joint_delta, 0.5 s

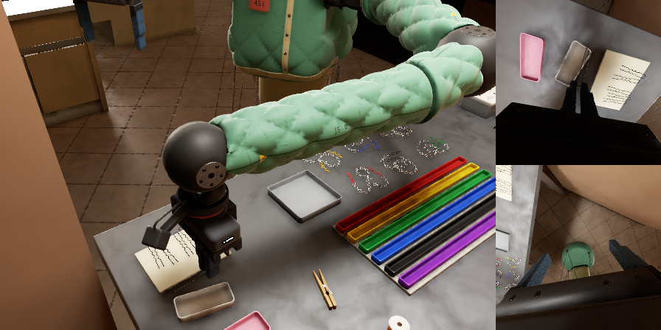R joints 109 46 -89 113 107 -98 69, 677 -160 276, 0 0 -100, 0 -100 0, 110. L joints 91 30 -92 73 91 -88 12, 959 170 57, 0 0 -100, -51 -86 0, 9. Torso joints 581. Camera 1319 378 566, -74 -29 -61, -37 93 0

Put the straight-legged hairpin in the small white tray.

L489504506476492503314499
